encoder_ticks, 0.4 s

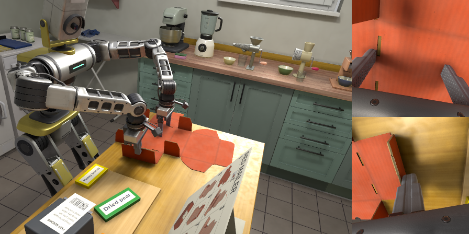R joints 110 44 -118 96 -69 67 -135, 467 -185 66, 0 19 -98, 0 -98 -19, 0. L joints 101 22 -115 86 -78 70 -122, 482 94 15, 0 0 -100, -3 -100 0, 100. Torso joints 380. Base. Camera 773 -940 648, -20 86 -47, 96 28 10
3296,2547,705,3145,1263,2812,509,0,3192,2303,739,3029,1159,2845,657,100,380,0,0,2048

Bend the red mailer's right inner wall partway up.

3297,2491,755,3134,1303,2807,554,0,3176,2298,731,3019,1151,2832,656,100,379,0,0,2048
